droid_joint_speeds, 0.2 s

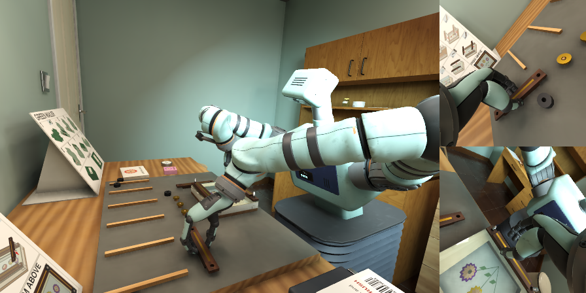R joints 124 47 -82 95 -93 138 11, 440 -79 908, 0 -2 -100, -96 -28 0, 26, tips 12 20 105, 18 58 105, 3 59 105. L joints 131 64 -108 105 -126 66 -121, 638 149 851, 0 0 -100, -100 0 0, 15, tips 12 -25 104, 17 -52 105, 4 -53 105. Torso joints 87. Base. Camera 783 514 1131, -43 -88 -19, -90 43 5

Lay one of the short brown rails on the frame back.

[0.58, 0.06, -0.64, 0.17, -0.45, 0.42, -1.73, 0.67, 0.000, 0.000, 0.000, 0.000, 0.000, 0.000, 0.000, 0.000, 0.000, 0.00, 0.00, 0.00, 0.00, 0.00, 0.00, 0.00, 0.99, 0.000, 0.000, 0.000, 0.000, 0.000, 0.000, 0.000, 0.000, 0.000, 0.000, 0.000, 0.000, 0.00]
